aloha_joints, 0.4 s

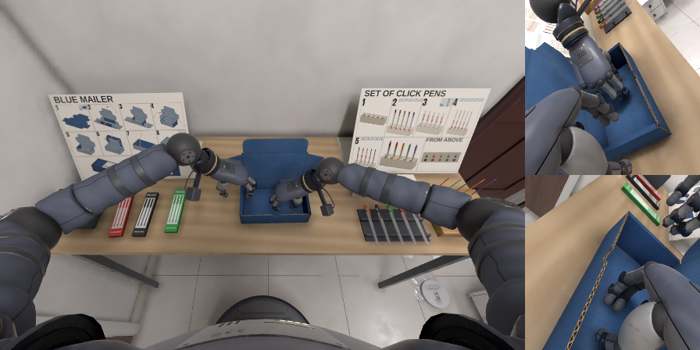R joints 50 38 -81 91 85 -45 -50, 460 -76 17, 6 1 -100, 1 100 1, 29, tips 15 24 124, 23 68 124, 6 67 125, -10 42 58, -22 41 53. L joints 46 40 -62 107 71 -64 -29, 453 78 116, 4 5 -100, -13 99 5, 51, tips 15 -17 124, 23 -82 126, 7 -85 127, -10 -41 66, -22 -39 59. Torso joints 770. Base. Head 0 54. Camera 118 0 672, 59 0 -81, 0 -100 0
[0.801, 0.699, -1.081, 1.869, 1.247, -1.118, -0.501, 0.54, 0.015, -0.017, 0.124, 0.023, -0.082, 0.126, 0.007, -0.085, 0.127, -0.010, -0.041, 0.066, -0.022, -0.039, 0.059, 0.878, 0.670, -1.409, 1.594, 1.479, -0.786, -0.871, 0.30, 0.015, 0.024, 0.124, 0.023, 0.068, 0.124, 0.006, 0.067, 0.125, -0.010, 0.042, 0.058, -0.022, 0.041, 0.053, 0.770, 0.000, 0.000, 0.000, -0.002, 0.948]

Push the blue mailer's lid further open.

[0.642, 0.840, -0.975, 2.113, 1.079, -0.879, -0.292, 1.00, 0.015, 0.012, 0.123, 0.023, -0.106, 0.124, 0.007, -0.106, 0.125, -0.010, -0.041, 0.066, -0.022, -0.039, 0.059, 0.852, 0.656, -1.415, 1.546, 1.496, -0.770, -0.923, 0.15, 0.016, 0.031, 0.123, 0.023, 0.066, 0.125, 0.006, 0.066, 0.124, -0.010, 0.042, 0.059, -0.021, 0.040, 0.054, 0.769, 0.000, 0.000, 0.000, -0.002, 0.948]
